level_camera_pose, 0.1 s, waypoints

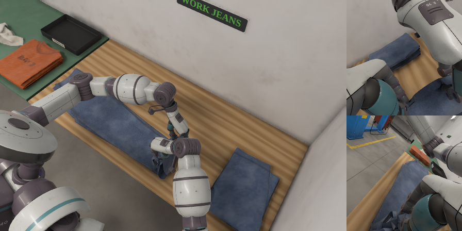R -9 1192 629, -1 99 13, -81 -8 58, 0, tips 20 50 153, 29 68 155, 6 66 154. L 60 1191 722, -13 99 -4, -82 -9 57, 0, tips 20 -52 151, 25 -70 154, 6 -68 154. Base. Camera 1348, 4 81 58, 100 -4 0
R498798407499599513419492558000t500500500i500500500m500500500 L515798431487599496418491557000t500500500i500500500m500500500 B500500500

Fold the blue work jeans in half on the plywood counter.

R501802405504599509418498558000t504524490i500482492m500493496 L519802428493599492418499557000t505473487i504522491m501509495
